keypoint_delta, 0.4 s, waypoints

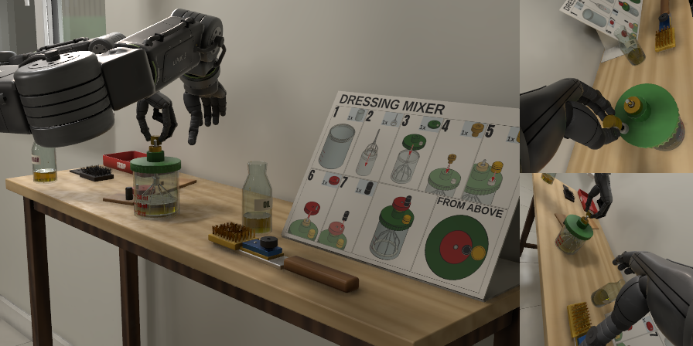R -103 184 1166, 1 100 10, 5 -10 99, 81, tips 13 -25 94, 17 104 95, 3 104 96, -11 105 93, -24 99 76. L -217 234 1458, 0 100 -1, -99 0 15, 16, tips 13 -25 104, 19 -53 105, 5 -54 105, -9 -36 47, -18 -35 43. Base. Camera 394, 0 21 98, 100 -1 0

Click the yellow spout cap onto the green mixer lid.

R500500500i500500500r500500500l500501499 L501504499514499500484499505t501484494i499509497m500508497r500500500l500500500 B500500500
